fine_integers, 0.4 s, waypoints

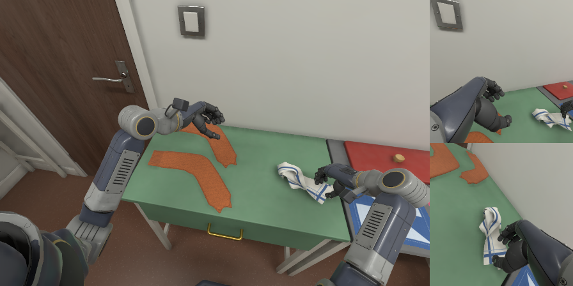R 500 -279 866, 3 2 -100, 88 47 4, 33, tips 15 23 124, 21 71 126, 4 71 125, -12 72 122, -27 74 109. L 533 87 1047, 12 -71 -70, -98 0 -17, 45, tips 15 -17 124, 21 -77 125, 4 -77 125, -12 -77 122, -27 -79 109. Base. Camera 111 15 1456, 65 13 -75, 19 -98 0
49977,-27918,86632,16099,26762,581,3317,1534,2304,12412,2097,7103,12550,406,7138,12532,-1240,7194,12172,-2740,7385,10909,53310,8696,104675,17417,-18733,9052,4529,1498,-1663,12448,2097,-7690,12522,411,-7693,12494,-1240,-7750,12169,-2733,-7930,10909,0,0,0

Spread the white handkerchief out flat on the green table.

50067,-28137,81471,16104,26763,584,3310,1547,2271,12417,2093,7123,12573,408,7102,12544,-1244,7238,12176,-2733,7369,10908,53303,8708,104673,17421,-18735,9048,4508,1465,-1660,12365,2094,-7629,12508,411,-7685,12498,-1243,-7730,12167,-2712,-7990,10908,-19,-23,-1
